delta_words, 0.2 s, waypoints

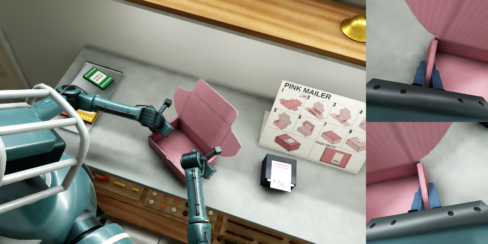R 178 1144 543, 38 86 34, 67 0 -74, 10. L 23 1144 714, 38 86 33, 66 0 -75, 10. Base. Camera 1186, 6 84 55, 100 -7 0

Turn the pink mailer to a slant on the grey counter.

R down 14 near 1 tipaway 0 close 1 L left 1 down 13 tipaway 0 close 1
